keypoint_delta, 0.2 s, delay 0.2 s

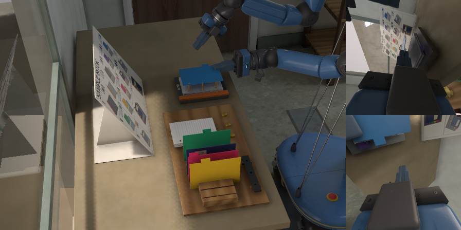R 45 1001 1604, -63 76 -15, -76 -65 -11, 0. L 116 1042 1509, -97 1 -25, 1 100 0, 0. Base. Camera 1109, -3 64 77, 100 5 0

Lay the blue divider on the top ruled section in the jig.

R500500500 L500508500499496500499505500 B500500500
